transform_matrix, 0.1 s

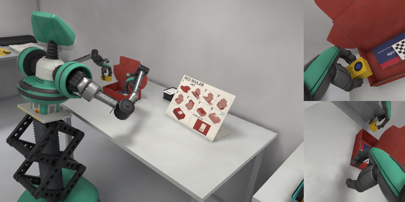R 481 -212 140, 0 0 -100, 17 99 0, 40, tips 15 19 124, 24 74 125, 6 74 125, -10 40 66, -22 39 60. L 572 122 138, 0 0 -100, -100 -10 0, 39, tips 16 -18 124, 24 -72 125, 6 -72 126, -11 -43 56, -22 -42 51. Base. Camera -749 -1347 858, 72 55 -42, 63 -77 6
right matrix: -0.986 0.167 0.003 0.481 0.167 0.986 0.004 -0.212 -0.002 0.005 -1.000 0.140; gripper: 0.040; thumb: 0.015 0.019 0.124; index: 0.024 0.074 0.125; middle: 0.006 0.074 0.125; ring: -0.010 0.040 0.066; little: -0.022 0.039 0.060
left matrix: 0.097 -0.995 -0.004 0.572 -0.995 -0.097 0.000 0.122 0.000 0.004 -1.000 0.138; gripper: 0.039; thumb: 0.016 -0.018 0.124; index: 0.024 -0.072 0.125; middle: 0.006 -0.072 0.126; ring: -0.011 -0.043 0.056; little: -0.022 -0.042 0.051
base: 0.000 0.000 0.000

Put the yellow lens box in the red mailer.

right matrix: -0.986 0.167 0.003 0.481 0.167 0.986 0.005 -0.212 -0.002 0.006 -1.000 0.140; little: -0.021 0.039 0.060
left matrix: 0.044 -0.999 0.007 0.598 -0.999 -0.044 -0.007 0.076 0.007 -0.007 -1.000 0.129; gripper: 0.024; thumb: 0.017 -0.044 0.117; index: 0.022 -0.059 0.122; middle: 0.006 -0.060 0.122; ring: -0.011 -0.042 0.056; little: -0.021 -0.042 0.051
